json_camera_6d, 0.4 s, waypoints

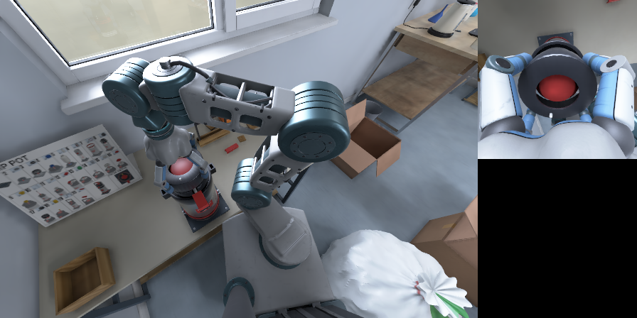R -168 24 500, 0 54 84, 95 27 -18, 123, tips 0 -70 157, 71 0 158, 0 72 158, -72 0 158. Base. Camera 782, 0 -54 -84
{"arm": {"position": [-0.168, 0.024, 0.500], "rotation": [0.321, -0.799, 0.509, 0.947, 0.268, -0.176], "gripper": 0.123, "thumb": [0.000, -0.070, 0.157], "index": [0.071, 0.000, 0.158], "middle": [0.000, 0.072, 0.158], "ring": [-0.072, 0.000, 0.158]}, "base": [0.000, 0.000, 0.000]}

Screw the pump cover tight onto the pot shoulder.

{"arm": {"position": [-0.168, 0.021, 0.500], "rotation": [0.144, -0.831, 0.537, 0.990, 0.119, -0.081], "gripper": 0.108, "thumb": [0.000, -0.045, 0.156], "index": [0.033, 0.000, 0.154], "middle": [0.000, 0.033, 0.155], "ring": [-0.033, 0.000, 0.155]}, "base": [0.000, 0.000, 0.000]}
